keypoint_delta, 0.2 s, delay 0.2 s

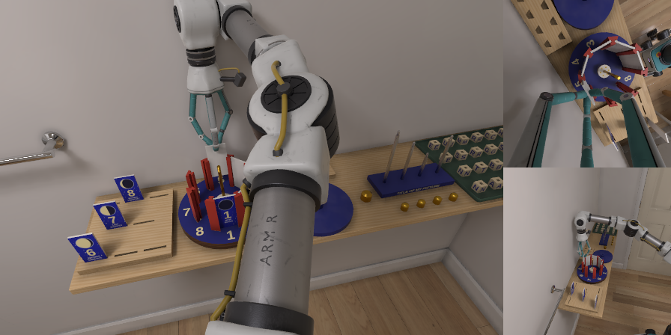R -119 428 614, 0 100 -7, -73 -5 -68, 0, tips 0 -4 198, 8 5 199, -4 2 199. Base. Camera 592, -4 64 77, 100 7 0

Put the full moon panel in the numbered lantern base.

R500542500518502517481499483t500518492i475484487m523487487 B500500500
